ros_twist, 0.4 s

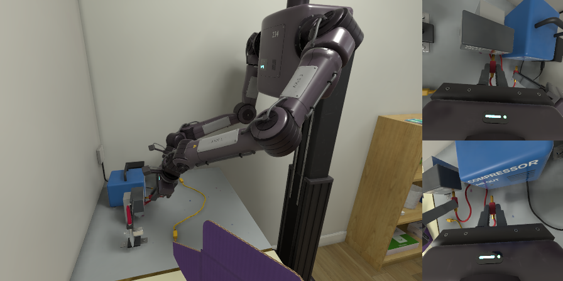R 544 -100 860, 40 40 -83, 3 -91 -42, 13. L 560 7 883, 44 -37 -82, 3 -90 43, 13. Base. Camera 515 763 1371, -21 -92 -34, -98 22 2

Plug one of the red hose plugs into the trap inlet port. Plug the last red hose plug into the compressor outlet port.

right_twist: {linear: {x: -0.001, y: 0.000, z: 0.001}, angular: {x: 0.00, y: 0.00, z: 0.00}}
right_gripper: {position: 0.000}
left_twist: {linear: {x: 0.052, y: 0.004, z: 0.005}, angular: {x: 0.00, y: -0.03, z: 0.00}}
left_gripper: {position: 0.000}
cmd_vel: {linear: {x: 0.000, y: 0.000}, angular: {z: 0.000}}
